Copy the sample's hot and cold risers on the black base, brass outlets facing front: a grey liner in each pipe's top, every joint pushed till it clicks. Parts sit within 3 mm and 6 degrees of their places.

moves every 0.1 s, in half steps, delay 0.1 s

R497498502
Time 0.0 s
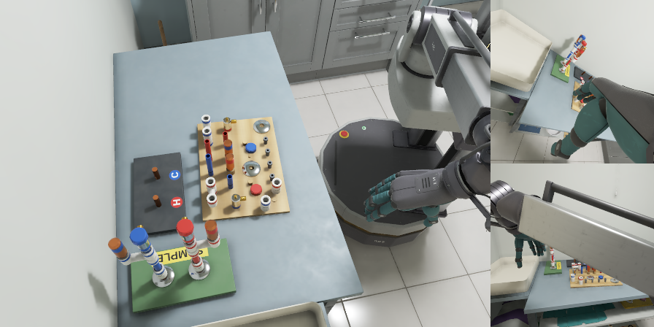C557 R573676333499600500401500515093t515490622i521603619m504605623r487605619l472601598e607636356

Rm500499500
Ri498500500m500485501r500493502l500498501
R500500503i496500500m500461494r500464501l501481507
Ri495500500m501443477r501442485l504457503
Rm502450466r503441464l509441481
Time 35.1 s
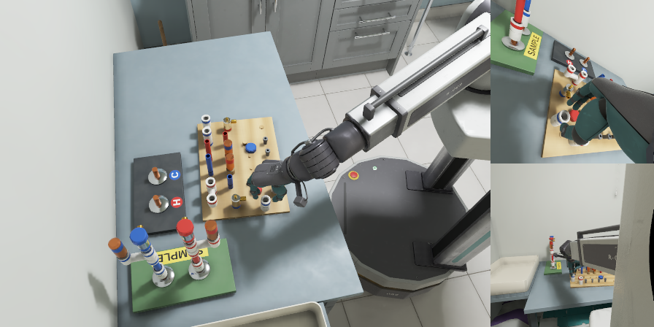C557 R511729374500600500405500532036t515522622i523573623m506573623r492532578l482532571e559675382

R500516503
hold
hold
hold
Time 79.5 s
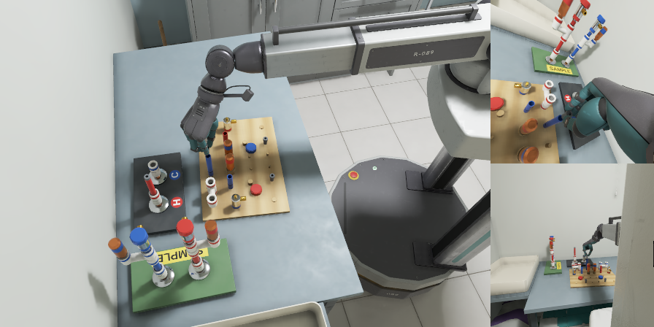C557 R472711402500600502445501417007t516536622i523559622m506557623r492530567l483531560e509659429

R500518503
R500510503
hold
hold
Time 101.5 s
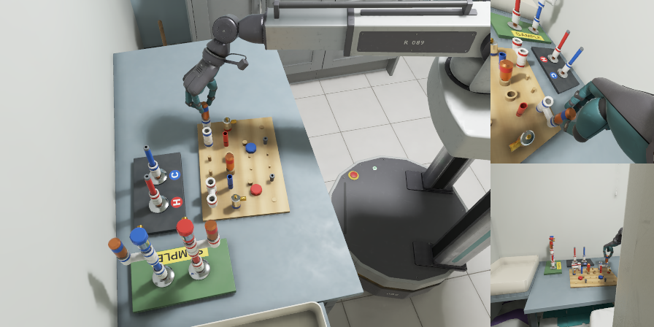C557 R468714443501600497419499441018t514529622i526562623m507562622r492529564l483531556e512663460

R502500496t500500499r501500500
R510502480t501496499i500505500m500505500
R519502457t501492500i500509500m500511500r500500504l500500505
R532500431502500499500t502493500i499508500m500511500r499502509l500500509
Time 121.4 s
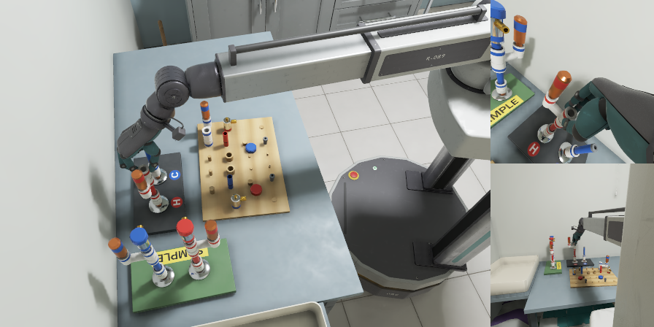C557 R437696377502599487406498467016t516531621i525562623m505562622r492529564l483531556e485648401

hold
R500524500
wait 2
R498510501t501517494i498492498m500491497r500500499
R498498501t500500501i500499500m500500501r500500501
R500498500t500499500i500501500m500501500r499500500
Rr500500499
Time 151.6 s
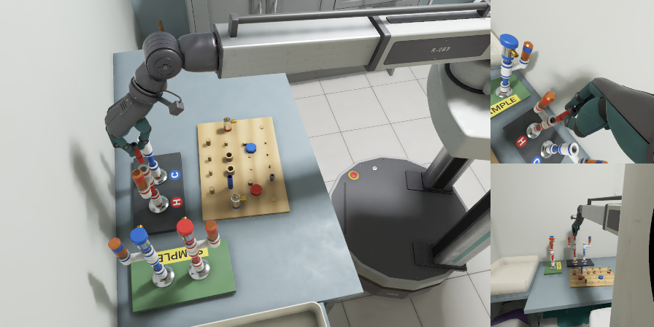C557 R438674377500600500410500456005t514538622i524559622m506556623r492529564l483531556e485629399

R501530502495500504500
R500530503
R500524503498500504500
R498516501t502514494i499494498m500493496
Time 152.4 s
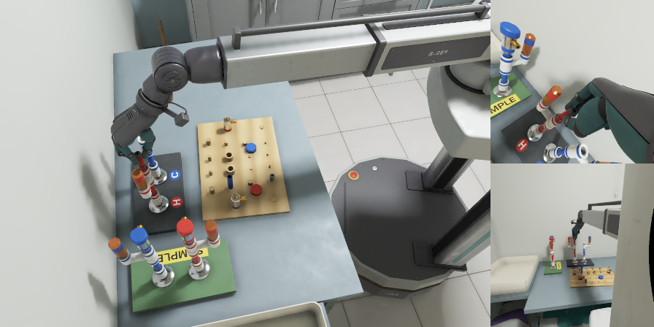C557 R438682377497600497410496456006t515537622i523560622m506556623r492529564l483531556e487636400

R500500503t502514494i499494498m500493496
R500508503t502516493i499493498
R498518501
R498522501i498491498m499492497
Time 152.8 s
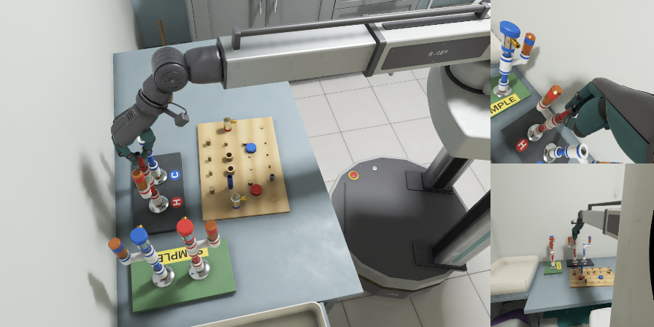C557 R438683377497600497410496456005t515538621i524560622m507556623r492529564l483531556e487638400

R501520502m499491496
R501518502
R500516503t501516493
R500518503t502519492i499490497m499491496
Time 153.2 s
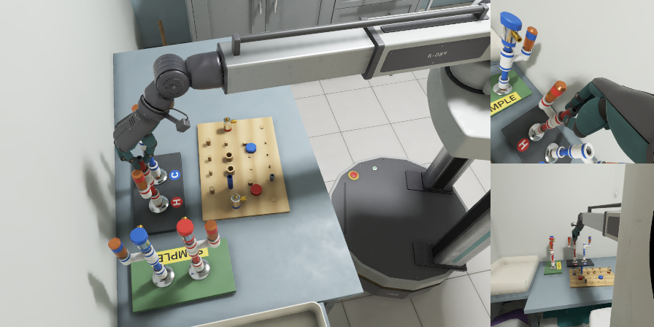C557 R438687377497600497410496456005t515537621i523560622m507555622r492529564l483531556e487640400

Rt502522490i499489496m499490495
R498516501
R498516501i497488496
hold
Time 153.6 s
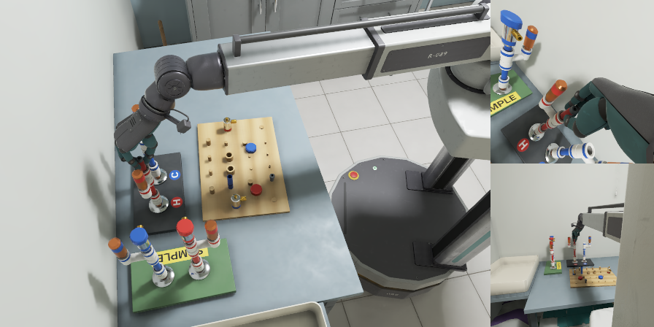C557 R438687377497600497410496457004t516538621i524560622m507555622r492529564l483531556e487641400

R500518503
hold
R498518501
R498518501t503522489i499489497m498489494
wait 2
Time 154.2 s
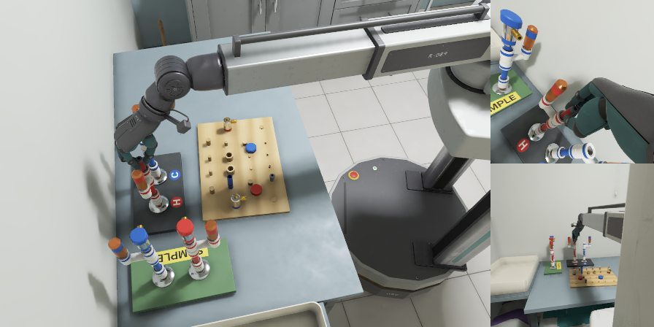C557 R438688377497600497410496456002t516540620i524562623m506553621r492529564l483531556e487642400

R498514501t502519492i497485496m500496499
hold
Ri497483495m500498500
hold
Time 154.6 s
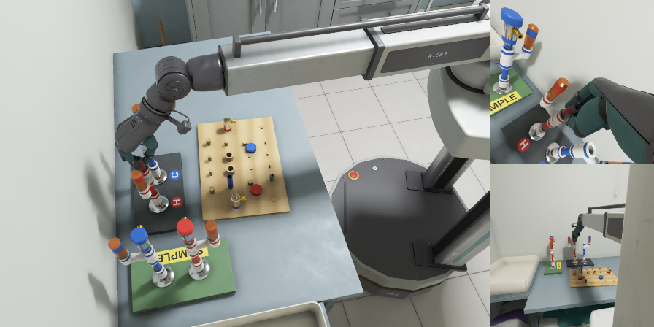C557 R438688377497600497410496457000t515541620i524562623m505549620r492529564l483531556e487642400

R498512501t502515494i497488497m500499500
R498506501t501505498i498496499r500500499
R498500501t500499500i500501500m500500499r500500501l500500501
R498498501i500501500m500501500r499500500l499500500
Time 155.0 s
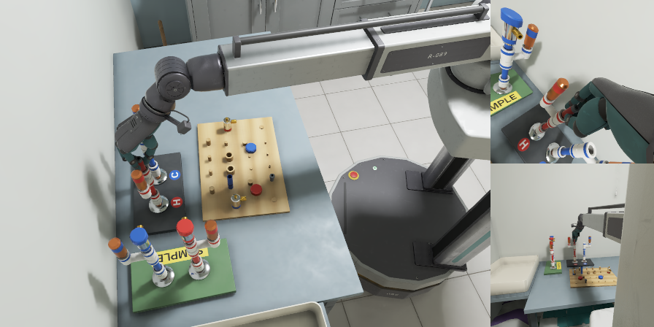C557 R438688377497600497410496457001t515539620i524562623m505549620r492529564l483531557e487641400

Ri500501500m500502500r500500499l500500499
Rt500500499i500501500m500502500r500500499l501500500
R498496501t500498499i500503500m500504500l501500500
R498478501t500492501i500507500m500513502r500500503l500499504
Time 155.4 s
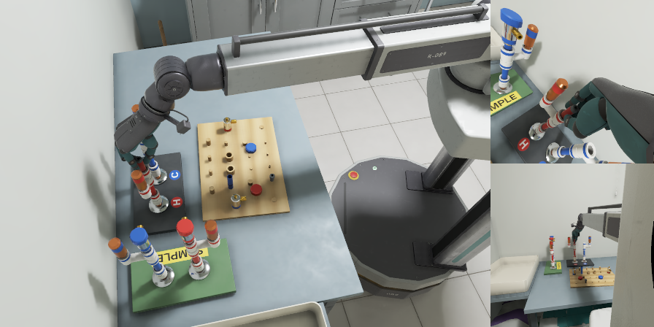C557 R438688377497600497410496456004t515538620i524564623m505550619r492529564l483531556e487641400

R501454502t500490502i499505500m501517503l500500505
R514428504500498500500i499501500m502517503r499501509l500500509
R529422511500494500500t500497501i500498500m501506501l500500505
R558460518500486500500i500497500m500499500r499501504l500501508
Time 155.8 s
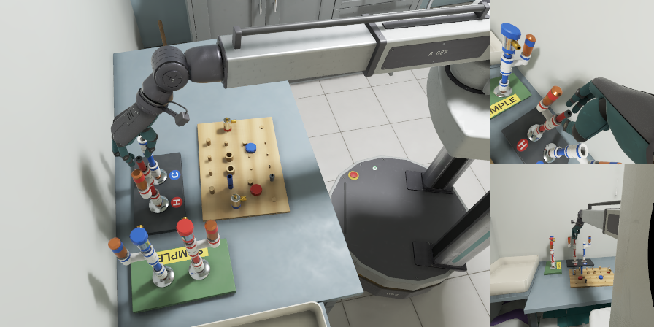C557 R440677377497600497411496455026t515528622i524569623m506569623r492529572l483531563e489630401

R584510523502480499500r500501503
R594544525502478499500r500501503l500502505
R591558525500478497500r500501502l500501502
R591562525500480497500l500501502
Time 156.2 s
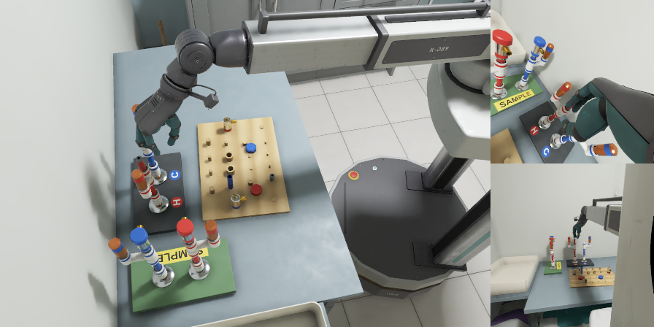C557 R457679382497600498417496444023t515528622i524566623m506566622r491531577l482532569e505635408

R591562525500480497500
R591564525500480497500
R590562524500478497500
R591562525502478499500l500500501
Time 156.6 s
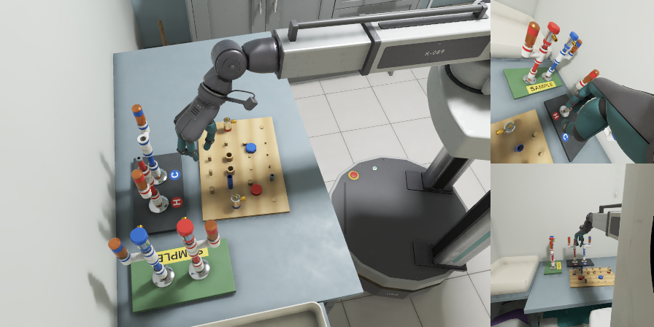C557 R476693387498600498427497432023t515528622i524566623m506566622r491531578l482532570e521646415

R591560525502480499500
R589560526502480496500
R588562525502480496500
R587560523500480497500
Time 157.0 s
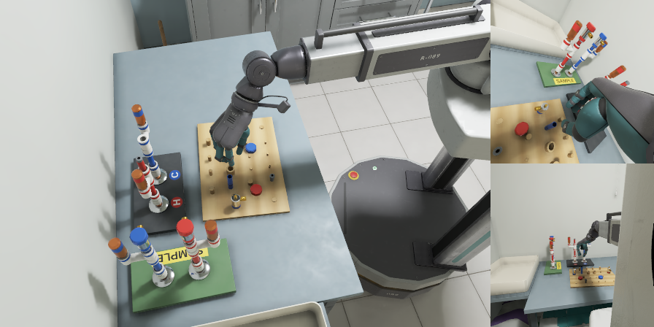C557 R495706391499600499438499422023t515528622i524566623m506566622r491531578l482532570e537657421

R587562523502480499500
R576568522502482499500
R560572519500486497500
R538568513500490497500
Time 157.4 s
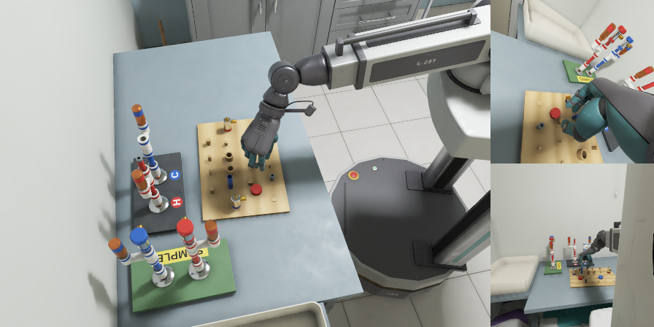C557 R513720396499600500449500414023t515528622i524566623m506566622r491531578l482532570e549668426

R518554506
R504532502
hold
hold
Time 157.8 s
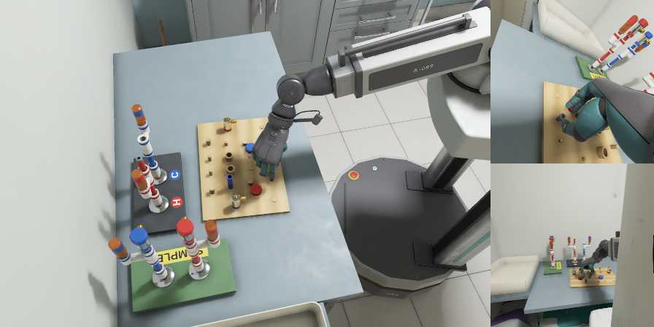C557 R516730397500600500452500413023t515528622i524566623m506566622r491531578l482532570e551674426

hold
R498514501
R498528501
R498528501
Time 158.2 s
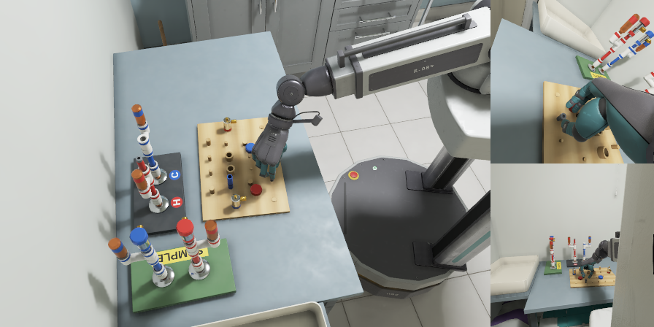C557 R516731396500600500451500413023t515528622i524566623m506566622r491531578l482532570e551676426

R498522501
R498512501
hold
hold
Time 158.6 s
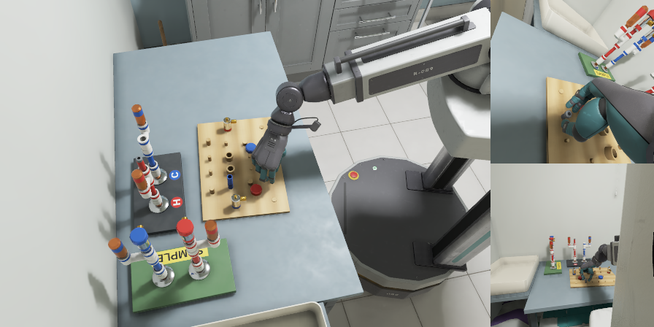C557 R516735396500600500451500413023t515528622i524566623m506566622r491531578l482532570e550679426

R500500503t500502500i500497500
R500502503t500505500i500494499m500496500
Ri500494499
Rt500505500i500496499m500496500
Rt500505500m500496500
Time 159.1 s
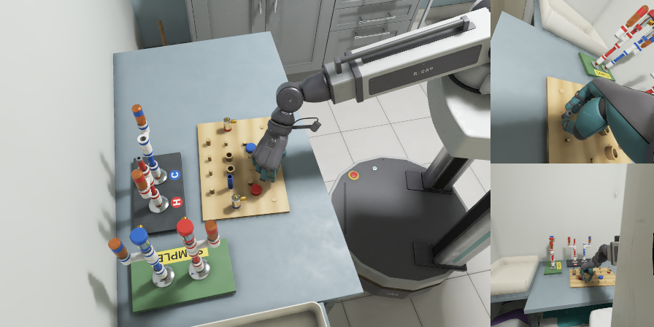C557 R516736396500600500451500413014t515533622i524561622m506563622r491531578l482532570e550679426

Rm500496500
Rt500504500m500496500
Rt499500499m500501500
hold
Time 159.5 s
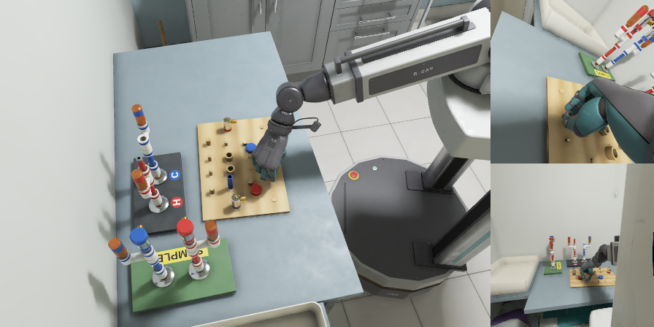C557 R516736396500600500451500413008t516536623i524560622m506560623r491531578l482532570e550679426

Rt500504499i500503501m500498499
Rt501509497i499501500m500494498r500499497l501500498
Rt501510497r500499496l502499496
Rt500506498m500496499r500499496
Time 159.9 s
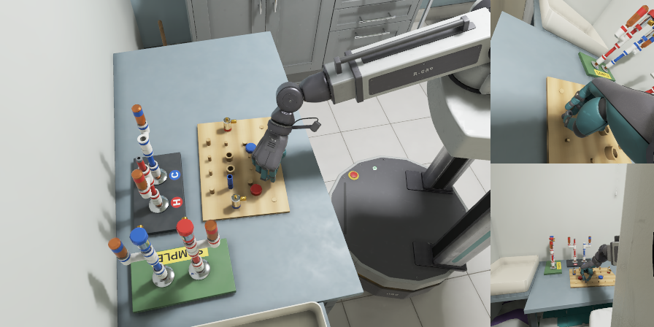C557 R516736396500600500451500413007t516538621i523561622m506560623r491531577l482532569e550679426

Rt499506498m500495498r500499496l501499496
R498496501i500498500r500499496l501499496
R498482501t499504499r500499496l501500496
R496462501i500499500r500499496
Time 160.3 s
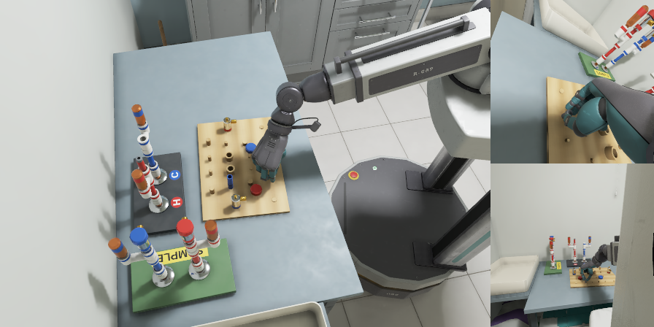C557 R516735396500600500451500413007t516539621i523562623m506560623r492530572l483530563e550678426

R479444499t499504499m500496499r500499496l501501498
R458438495r500500497
R435440492l500500501
R423448489r500501498
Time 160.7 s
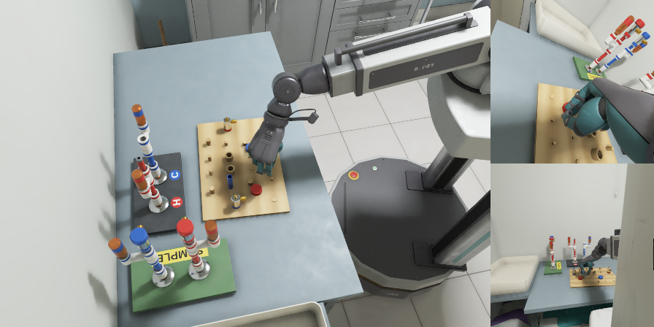C557 R511723395500600500451500413007t516538622i523562623m507560623r492529569l483531560e543668425

R417452489
R420456489t499506498r500500498l501500500
R426470490m499495498r500500497
R435492492498500501500
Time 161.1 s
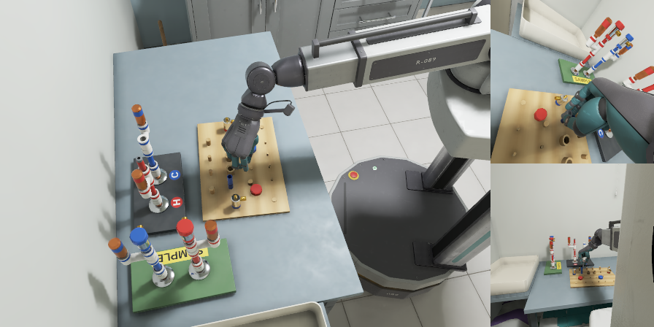C557 R494713393501600500452501413007t516538622i523562623m506560623r492530568l483531561e526661422

R461516495t499505498
R484530500
R500522503
hold
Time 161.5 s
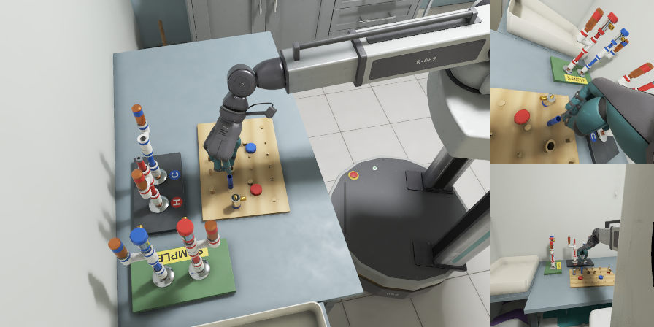C557 R487717391500600500452500412007t515539622i523562623m506560623r492530567l483531560e521665421

hold
hold
R501502502499500506500
R501506502499500511500
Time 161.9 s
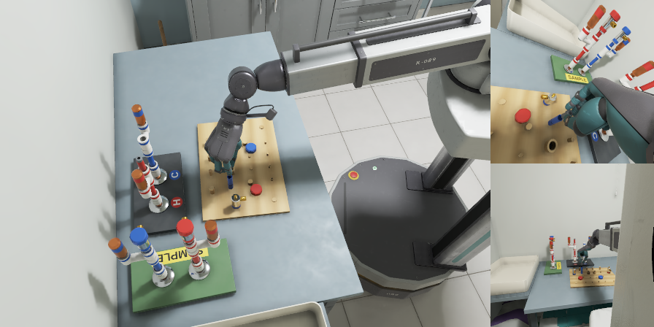C557 R487717391500600500452500413007t515539622i523562623m506560623r492530567l483531560e523665421

R502514503497500512500
R502520503497500512500
R500522503
R498518501
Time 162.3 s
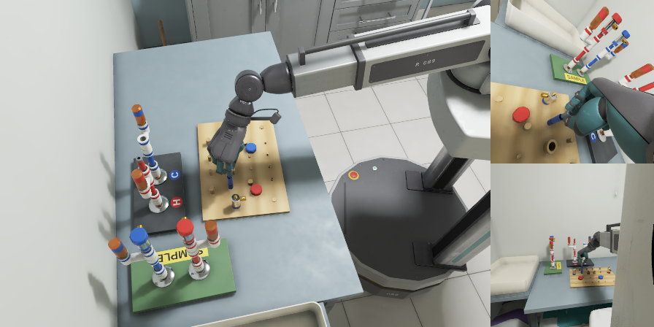C557 R487720391491600498452494413007t515539622i523562623m506560623r492530567l483531560e526669422

R498510501
Rt498504499
hold
hold
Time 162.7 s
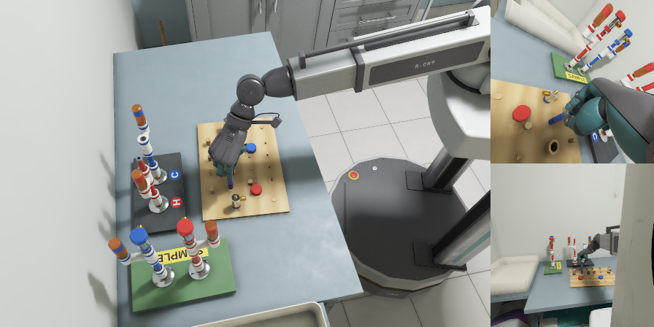C557 R487722391491600498452494413007t515538622i523562623m506560623r492530567l483531560e526670422

R500508503t499506498i500499500
R500516503
R500518503
R500514503
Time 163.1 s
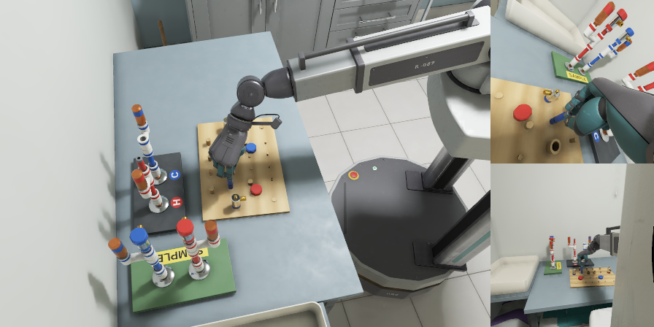C557 R487725391491600498452494413007t515538622i523561623m506560623r492530567l483531560e526673422

R498508501
hold
hold
hold
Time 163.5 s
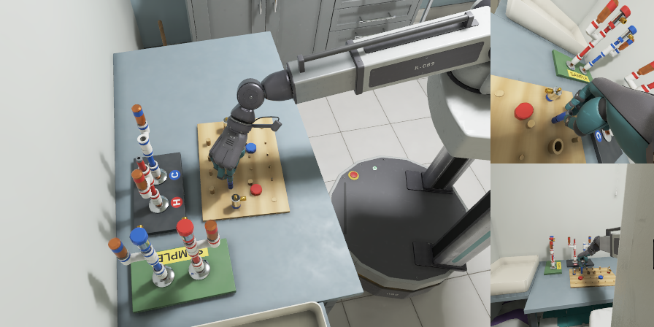C557 R487726391491600498452494413007t515539622i523561623m506560623r492530567l483531560e526673422

R500500503t499503499m500497499r500500499
R500498503t500499500m501500500r500500499l500500499
Ri500501500m500501500r499500500l499500500
Rr499500500l500500501
R496506501502500493500t500499500i500502501m499501500r500500501l501500501
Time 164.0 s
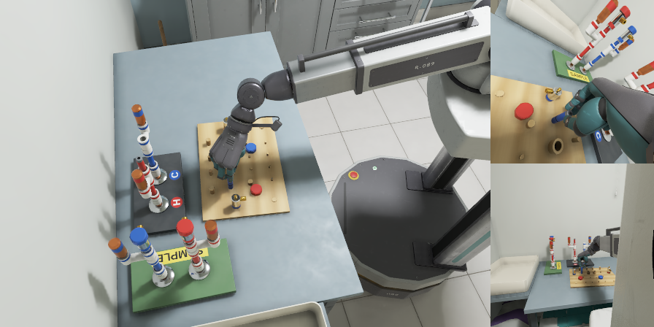C557 R487726391491600498452494413009t515537622i523562623m506561623r492530567l482531559e526673422

R494514502502500486500i500502500m500501500r501500500l501500500
R496518501502500486500t500495500i500505500m500505500l501500501
R497516502501500492500t500492500i500506500m500506500r500500503l500501504
R498510501i500504500m500504500r499501507l500501505
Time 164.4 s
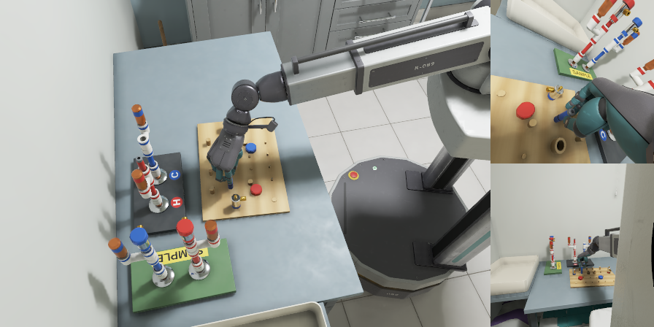C557 R487729391499600500452499412016t515534622i523566623m506564623r493530568l483531560e522675421

R498504501500500497500i500501500r499501507
Ri500498500m501500500r499501506l500500502
Rl500501506
Rt500503500i500496500m501497500r500501502
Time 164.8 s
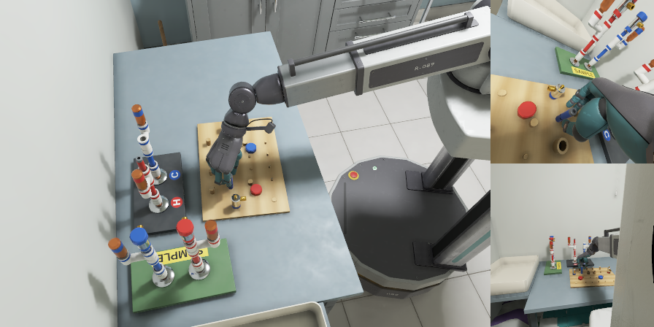C557 R487729391500600500452500412023t514529622i523567623m506567623r492531576l483531565e521675421

Rt501505500i500494499m500494499
R500502500i500494499m500494499
Rt500505500i500495499m500494500
R500500503t500504500i500498500m500495500
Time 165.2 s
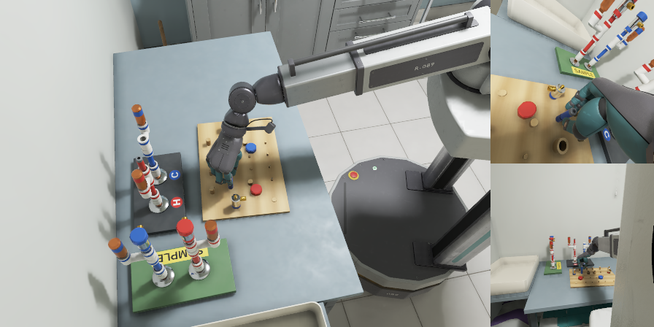C557 R487730391500600500452500412012t515533622i523561622m506561623r492532578l482532570e521676421

Rt500504500m500495500
Rt500499500i500499500m500500499
Ri500497499m500501499
Ri500496499
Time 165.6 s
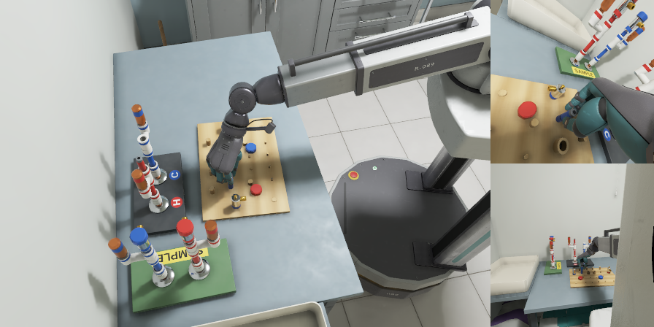C557 R487730391500600500452500412010t515534623i524559622m507559623r492532578l482532570e521675421

Ri500498499
Rt501507498i500503501m500498500
Rt501510497i500502501m499497499r500499496l500499498
Rt501508497l501499496
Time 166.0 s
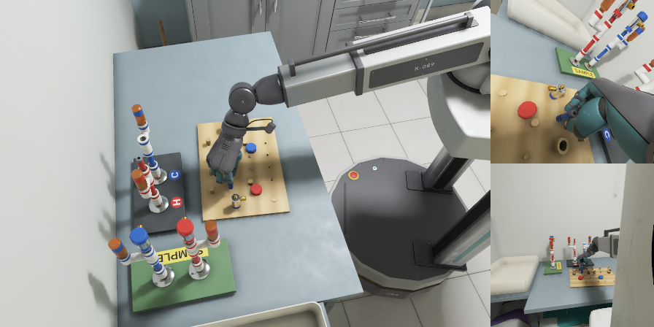C557 R487730391500600500452500412009t515535622i524560622m507559623r492532578l482532570e521675421

Rt500505498i499497499r500499496
Ri499496499m500496499r500499496l501499496
R498496501t500507498i499494499m500494498r500499496l501499496
R498478501t500511496i499493498m500492496r500499496l501500496
